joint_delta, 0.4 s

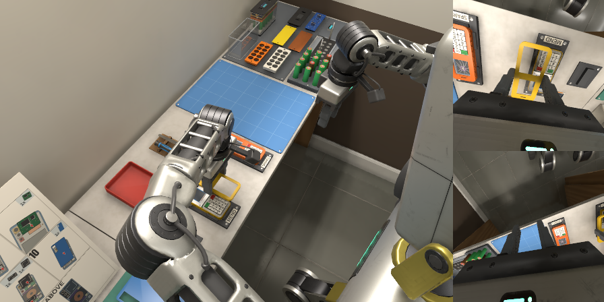R joints 88 71 -61 123 -74 113 -124, 330 -290 171, 0 0 -100, 0 100 0, 35. L joints 109 4 -113 79 113 -73 78, 458 -28 62, 1 0 -100, -18 98 -1, 55. Torso joints 303. Base. Camera 160 307 759, 38 -48 -79, -76 -65 3

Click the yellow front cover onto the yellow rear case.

L495564477568472530501490 B500500500
